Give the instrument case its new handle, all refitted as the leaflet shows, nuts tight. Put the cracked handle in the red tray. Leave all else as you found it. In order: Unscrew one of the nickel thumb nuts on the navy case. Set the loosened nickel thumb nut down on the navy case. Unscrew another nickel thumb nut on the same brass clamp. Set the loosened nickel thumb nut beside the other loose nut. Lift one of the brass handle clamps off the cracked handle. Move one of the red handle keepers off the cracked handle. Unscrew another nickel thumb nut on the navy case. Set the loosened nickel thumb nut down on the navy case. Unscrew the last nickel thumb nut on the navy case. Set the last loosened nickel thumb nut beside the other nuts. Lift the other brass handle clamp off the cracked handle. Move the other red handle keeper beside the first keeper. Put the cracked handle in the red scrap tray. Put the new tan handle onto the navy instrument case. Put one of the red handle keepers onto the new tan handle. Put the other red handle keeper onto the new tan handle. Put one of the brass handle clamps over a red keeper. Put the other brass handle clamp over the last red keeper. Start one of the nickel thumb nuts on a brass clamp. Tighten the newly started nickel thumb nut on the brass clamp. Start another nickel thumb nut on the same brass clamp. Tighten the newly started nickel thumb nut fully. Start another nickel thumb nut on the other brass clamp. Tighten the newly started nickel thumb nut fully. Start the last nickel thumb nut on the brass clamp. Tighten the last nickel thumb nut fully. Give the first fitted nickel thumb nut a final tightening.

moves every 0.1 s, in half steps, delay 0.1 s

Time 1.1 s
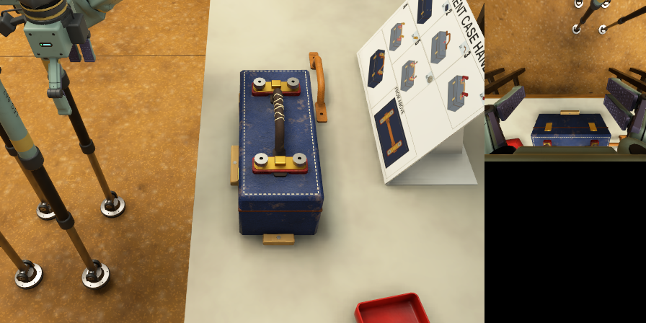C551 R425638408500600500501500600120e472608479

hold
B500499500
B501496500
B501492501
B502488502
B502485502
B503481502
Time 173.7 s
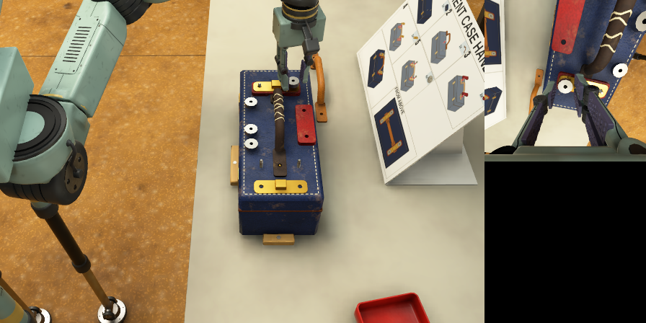C551 R522660438500600500401500488030e438625458

R500500500500612500500e498498499
R500500500500610500500
R498500499500612500500e500502500
R501502498500612500500e499492498
R500500500500610500500
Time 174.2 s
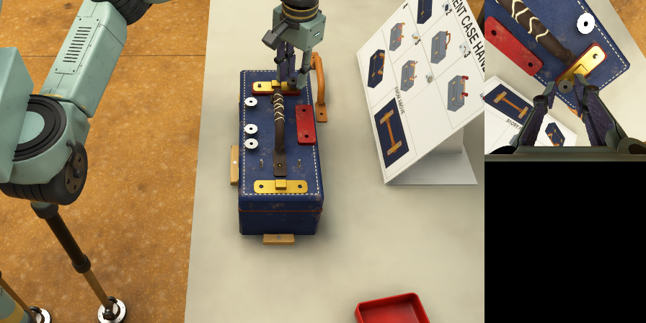C551 R522660438500600500438500578030e438626458

R498498499500600500500
R500502500500584500500
R500502500500550500500
R500500500500516500500
hold
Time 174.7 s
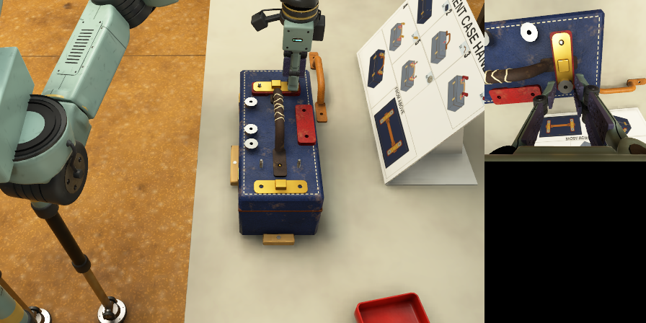C551 R522661438500600500512500599030e439628459

R500500500500500500488
hold
hold
hold
hold
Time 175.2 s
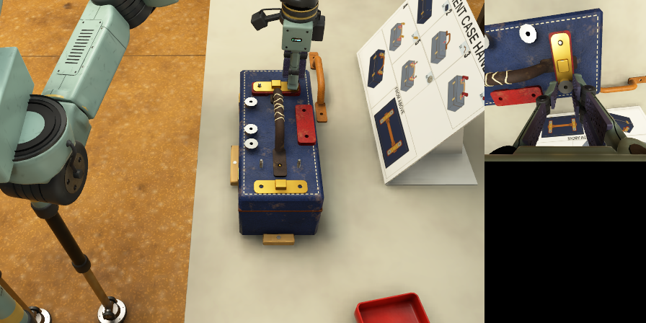C551 R522661438500600500513500599023e439628459

hold
hold
hold
R500500500500466500500
R500500500500432500500
R502500501500408500500e490470493
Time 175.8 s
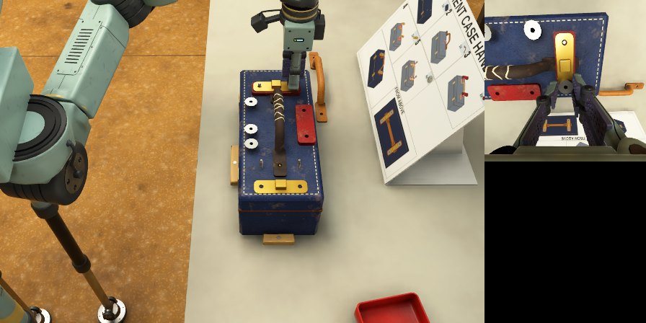C551 R522661438500600500497500600023e439628459

R502500501500396500500
R502500501500390500500
R500500500500388500500
R500500500500388500500
R500500500500388500500
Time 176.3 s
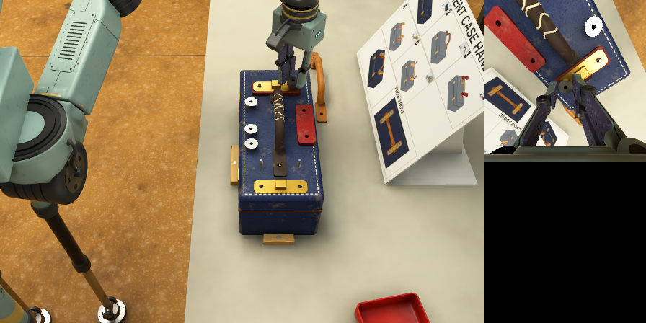C551 R522660438500600500416500554023e436620457

R499498502500388500500e497486495
R499498502500388500500
R499498502500386500500e501498498
R500498500500386500500e502500499
R500498500500388500500e501496498
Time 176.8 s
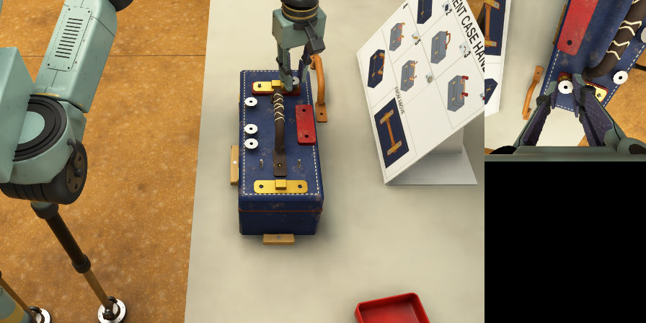C551 R522660439500600500410500456022e435616455

R500498500500390500500e500500500
R499498502500390500500e500500500
R499498502500388500500e501504502
R498498499500386500500
R498498499500390500500e500500500
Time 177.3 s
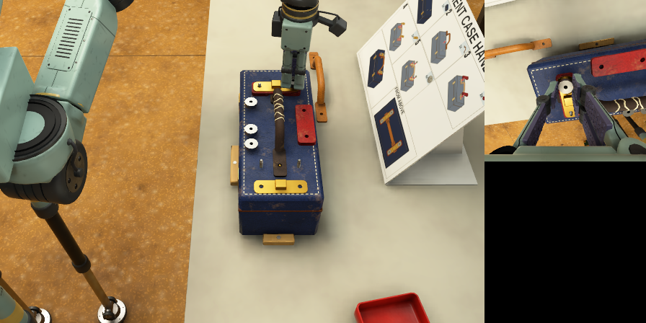C551 R522660439500600500491500400023e435616455

R500498500500388500500
R500498500500390500500e501506502
R500498500500386500500e499504502
R500498500500388500500e501510504
R500498500500388500500
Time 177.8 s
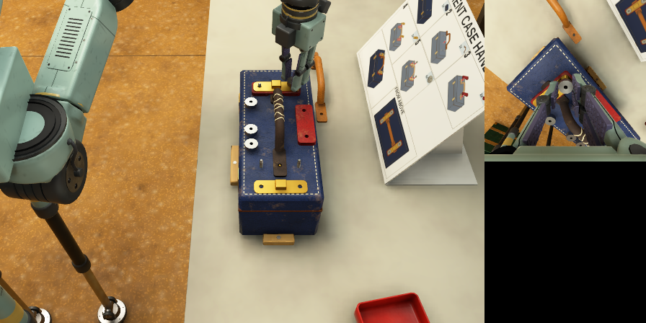C551 R522660439500600500581500441023e435616455

R500498500500386500500e498500499
R500498500500388500500e500502500
R500498500500388500500e499496498
R500498500500390500500e500498500
R500498500500390500500
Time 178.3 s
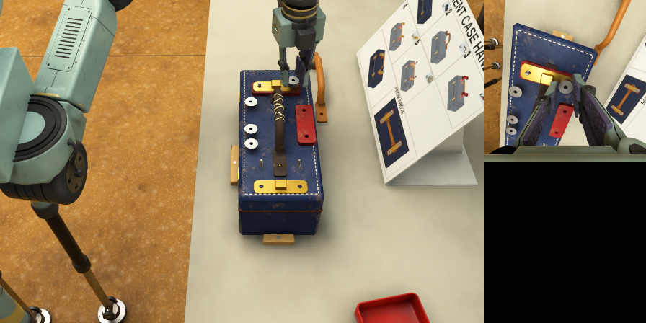C551 R522660438500600500592500538022e435616455

R500498500500400500500e499490496
R500498500502416501510e504506501
R500498500502448501507
hold
R500500500
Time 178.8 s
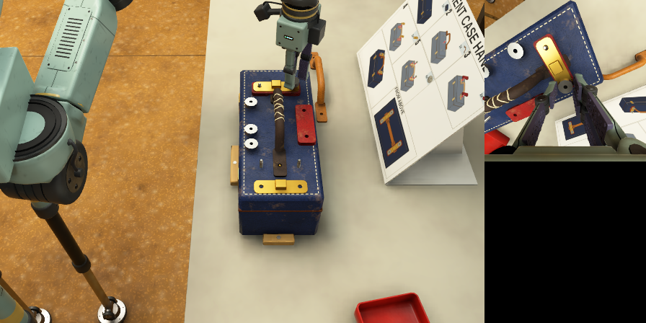C551 R522660438500600500546500589029e435616455

R500502500500506500500
R500502500500534500500
R500500500500566500500
R500500500500590500500
R500500500500604500500
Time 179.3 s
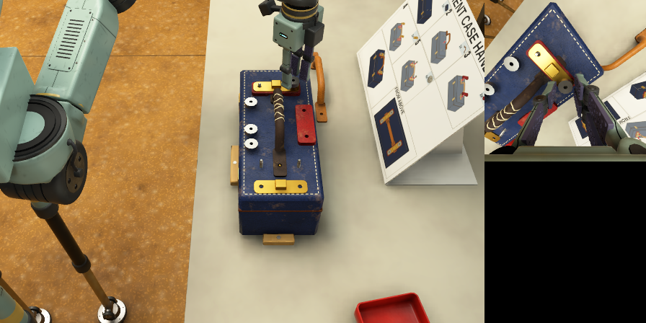C551 R522660438500600500572500569030e435617456

R500500500500608500500
R500502500500612500500e514536510
R500502500500610500500
R500502500500610500500e502502501
R500500500500612500500
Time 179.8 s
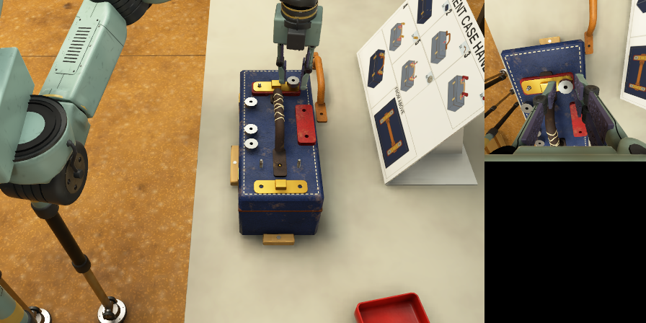C551 R522660438500600500597500476030e438626458

R499498502500612500500e501494498
R502500501500612500500e501496498
R500500500500610500500
R500500500500610500500e500498500
R502500501500612500500
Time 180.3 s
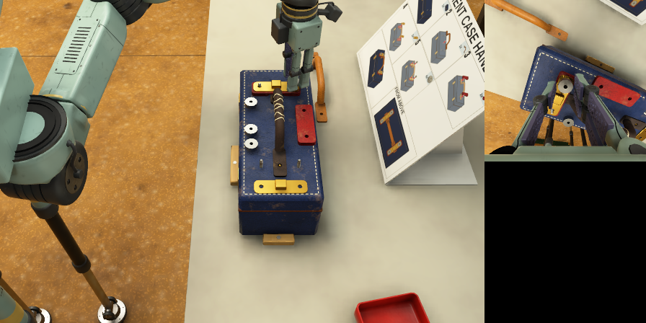C551 R522660439500600500530500404030e438625458

R500500500500612500500e502502501
R500502500500612500500e496496499
R500500500500612500500
R501498498500610500500e498498499
R502500501500610500500e496494499
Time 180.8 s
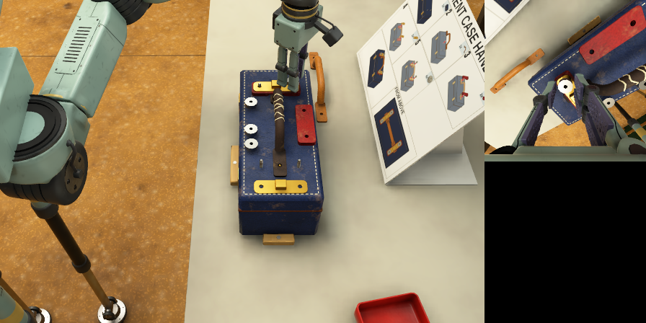C551 R522660439500600500433500425030e438625458

R500500500500612500500
R501500498500610500500e498498499
R501500498500612500500
R500498500500614500500e500502500
R500500500500612500500e496494499
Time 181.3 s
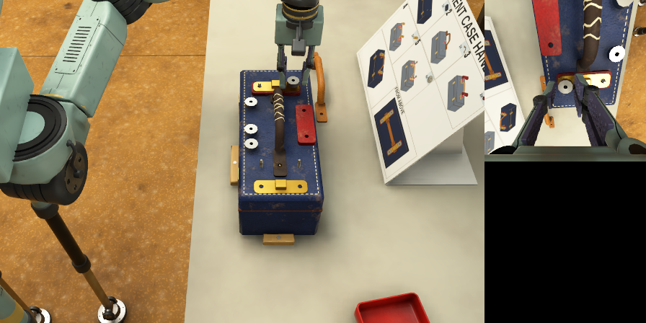C551 R522660438500600500402500519030e438625458

R500500500500610500500
R498500499500612500500e500498500
R500502500500614500500e498496499
R500500500500610500500
R500500500500600500500
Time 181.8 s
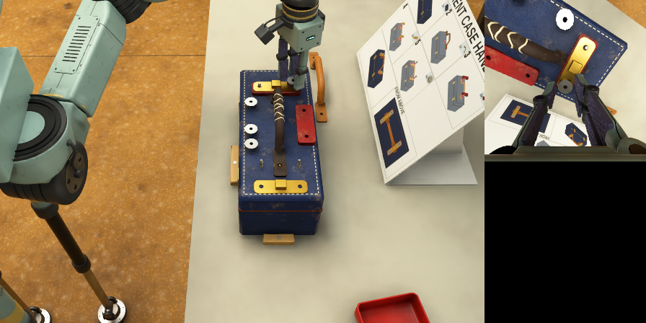C551 R522660438500600500465500594030e438625458

R500500500500584500500
R500500500500550500500
hold
hold
R500500500500500500488
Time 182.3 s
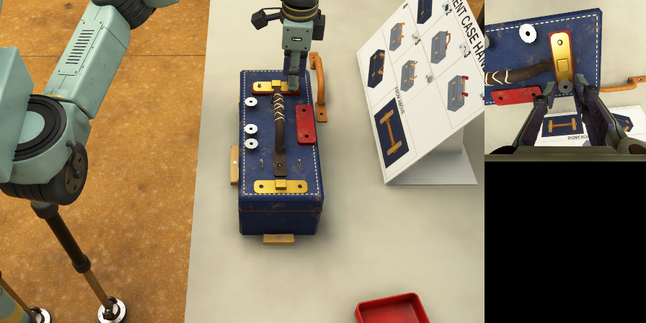C551 R522660438500600500514500599030e439629459

hold
hold
hold
hold
hold
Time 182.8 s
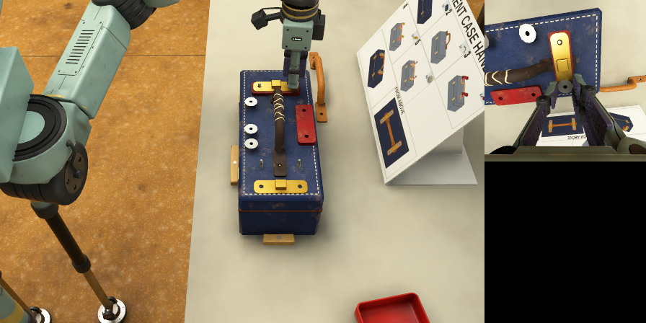C551 R522660438500600500514500599023e439629459

R498500499500500500494
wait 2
R500500500499466502500
R501500498499430502500
R501500498500408500500
R501500498500396500500e488468492
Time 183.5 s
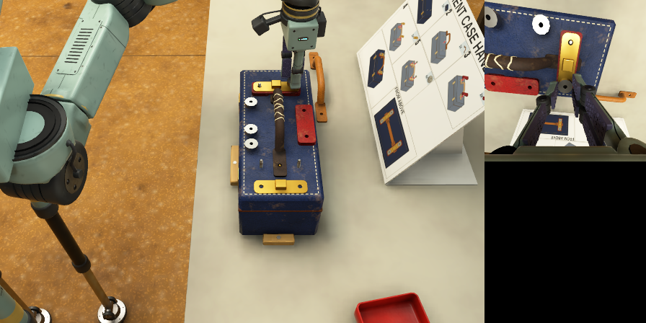C551 R522660439500600500481500598023e439627459

R500500500500390500500
R500500500500390500500
R500500500500388500500
R501500498500388500500
R501500498500388500500
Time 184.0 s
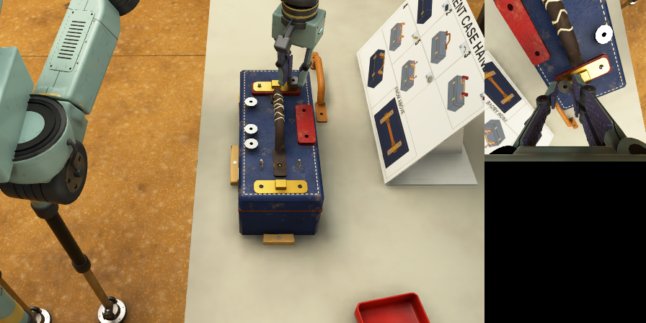C551 R522660439500600500406500535023e436619456

R502500501500388500500e497490495
R502500501500388500500e501498498
R502500501500390500500e501506502
R502500501500388500500
R502500501500388500500e499502502
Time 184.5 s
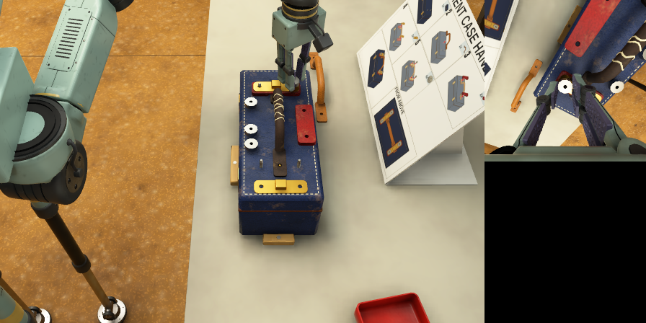C551 R522660439500600500421500439023e435616455

R502500501500386500500e500500500
R502500501500388500500e501510504
R500500500501390498500
R499500502501388498500e498500501
R499500502500390500500e500502500
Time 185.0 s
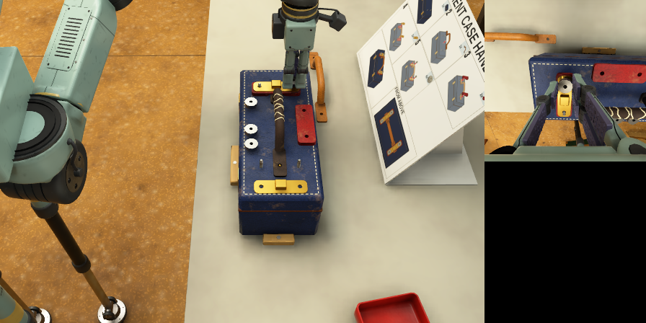C551 R522660438500600500512500401023e435615455

R499500502500388500500e504506501
R499500502500386500500e500502500
R499500502500388500500e499494498
R499500502500388500500e500500500
R500500500500386500500e500500500
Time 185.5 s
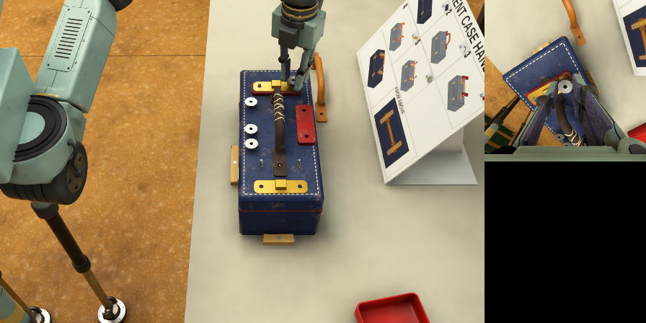C551 R522660438500600500591500458023e435616455

R500500500500388500500e504504501
R500498500501388502500
R500496500499386502500e502500501
R500496500500392500500e500500500
R500498500500402500500
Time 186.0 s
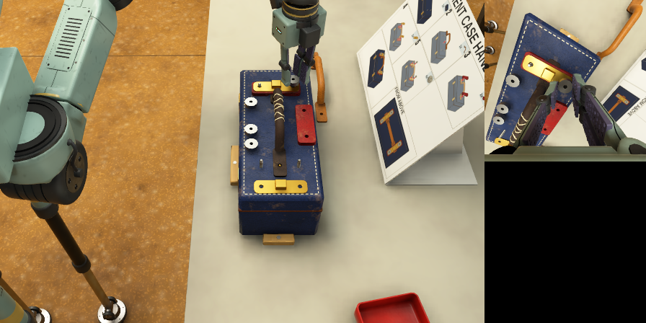C551 R522659438500600500582500557023e435615455

R500496500500420500500e500500500
R500496500500450500500e504514507
hold
hold
hold
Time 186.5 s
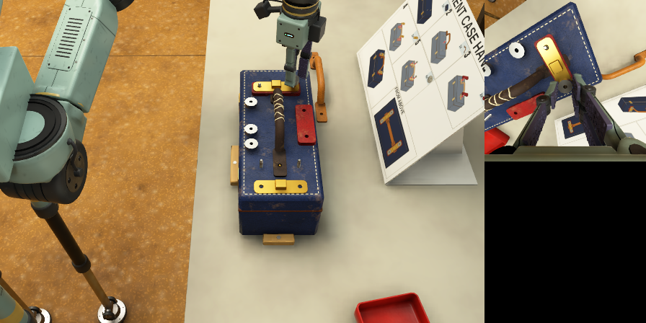C551 R522659439500600500546500589023e435616455

R500496500
R499490498
R495470494500508500500
R487452488500518500500
R472450475500538500500
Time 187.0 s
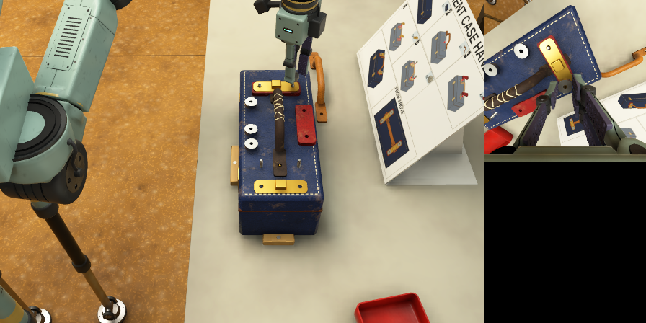C551 R522655438500600500549500587023e435615455

R457462462500560500500
R447478453500576500500e476514511
R443492447499582502500e478526516
R443508447499582502500e482532520
R447520448499578502500e485538521
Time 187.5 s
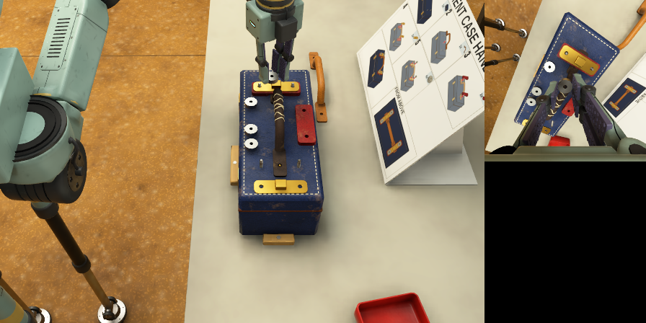C551 R509648426501600501590499543023e430615456

R458538460499562502500e485532516
R469552472499546502500e476514510
R484550485498526501500e479508506
R493540494
R499524498500502500500
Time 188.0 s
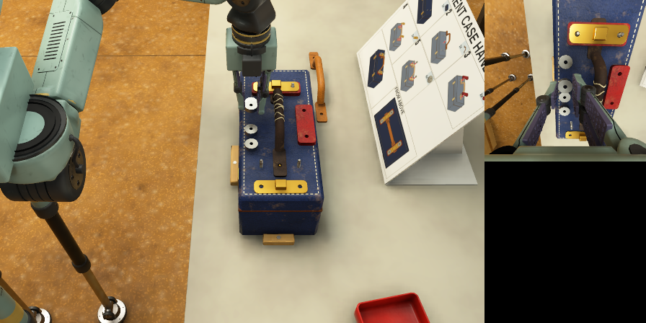C551 R501658418500600500600500500023e424621460

hold
R500500500500500500500
hold
R500502500
R500512500
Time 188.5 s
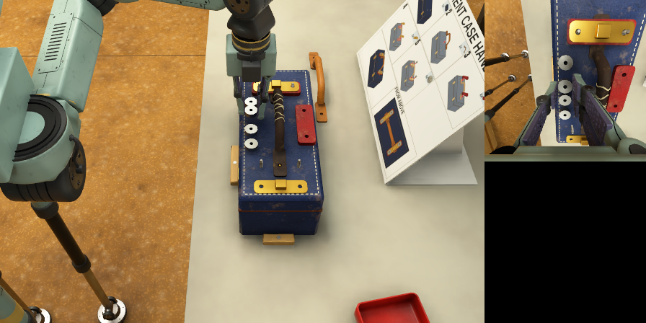C551 R501661418500600500600500500023e424623460

R500520500
R499518502
R499510502
R500504500
hold
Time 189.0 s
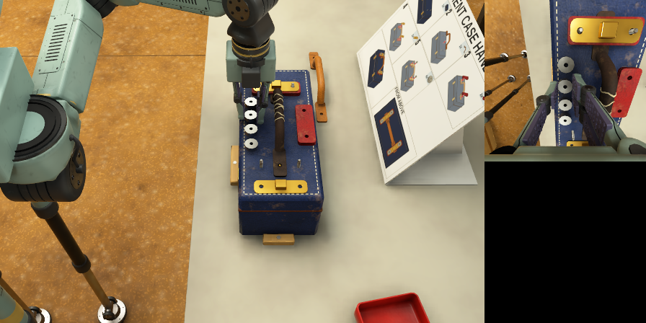C551 R500664418500600500600500500023e424624461

hold
R500502500500500500510
hold
hold
hold
R500496500
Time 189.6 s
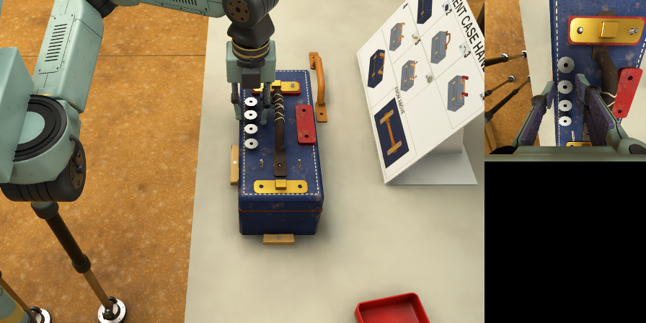C551 R501664418500600500600500500033e424624461

R500488500
R502470501500500500496
R505450506
R512440516
R520442531
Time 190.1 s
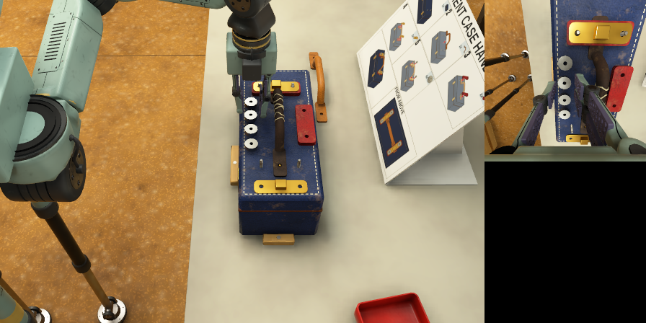C551 R501658419500600500600500500029e424621460

R531458549
R542482563
R544506570
R541526565
R532536547
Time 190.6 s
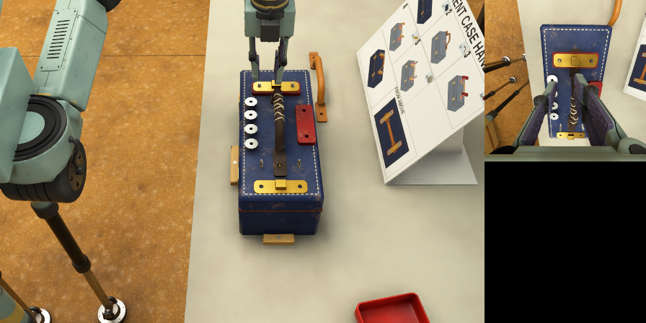C551 R509650432500600500600500500029e429619458

R516534524
R506526508
hold
hold
hold
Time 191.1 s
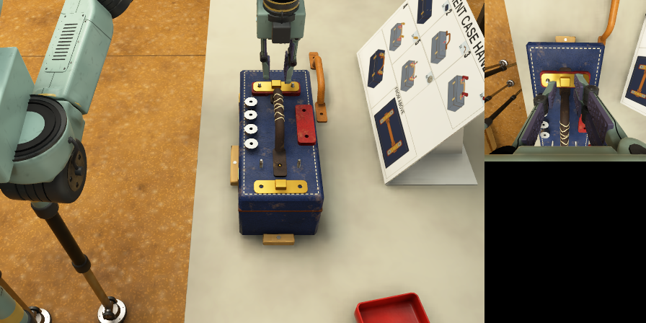C551 R514657439500600500600500500029e430623459

R500508500e501512504
R500518500500502500500
R500526500
R500526500
R500520500
